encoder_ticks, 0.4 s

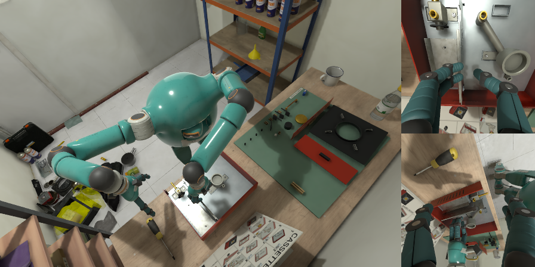R joints 135 113 -85 119 -55 94 51, 364 -333 201, 7 25 -96, -98 20 -1, 126, tips 0 -75 145, 12 74 147, -12 74 147. L joints 147 16 -105 70 -47 74 170, 447 -153 106, 0 -1 -100, -15 99 -1, 18, tips 0 18 145, 12 -16 147, -12 -16 147. Torso joints 410. Base. Camera 727 -192 972, -52 18 -83, 51 85 -13
3588,3338,1078,3405,1427,3118,2623,126,0,-75,145,12,74,147,-12,74,147,3724,2234,854,2847,1516,2885,3986,18,0,18,145,12,-16,147,-12,-16,147,410,0,0,2048

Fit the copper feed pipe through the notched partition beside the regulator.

3588,3338,1078,3405,1427,3118,2623,126,0,-76,145,12,74,146,-12,74,146,3725,2425,850,3059,1467,2861,3866,18,0,19,145,12,-17,147,-12,-17,147,410,0,0,2048
